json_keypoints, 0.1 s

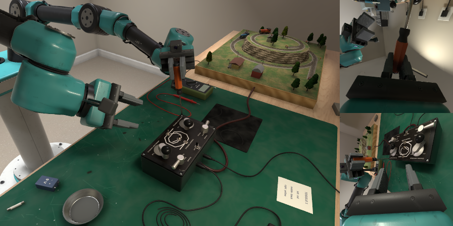R 927 -160 149, 56 66 -50, 25 -71 -66, 44. L 956 -4 202, 45 -89 -4, 88 44 17, 17. Camera 1196 -489 465, -37 71 -60, 87 49 4
{"right": {"points": [859.6, -239.7, 208.8, 918.5, -137.3, 170.1, 934.5, -182.8, 127.6]}, "left": {"points": [901.7, 103.1, 205.9, 972.2, 4.2, 204.8, 939.4, -12.1, 198.5]}}

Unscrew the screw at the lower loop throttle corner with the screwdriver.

{"right": {"points": [859.6, -239.8, 208.5, 918.5, -137.4, 170.1, 934.7, -182.8, 127.5]}, "left": {"points": [901.9, 103.2, 199.6, 964.8, 0.5, 197.2, 947.1, -8.3, 193.8]}}
